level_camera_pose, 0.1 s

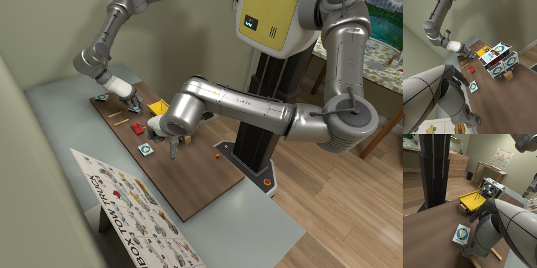R -245 624 786, 10 97 24, 92 0 -39, 39, tips 12 13 134, 16 89 135, 7 47 80, -11 43 71. L -74 549 496, 0 100 0, 65 0 -76, 52, tips 11 -4 134, 16 -98 136, 7 -47 80, -11 -44 71. Base. Camera 1535, 5 70 71, 100 -7 0
R439656447510597524592500461039t500500500i500500500m500500500r500500500 L481637374500600500565500424052t500500500i500500500m500500500r500500500 B500500500

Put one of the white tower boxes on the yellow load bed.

R439656446 L481637374500600500565501424052
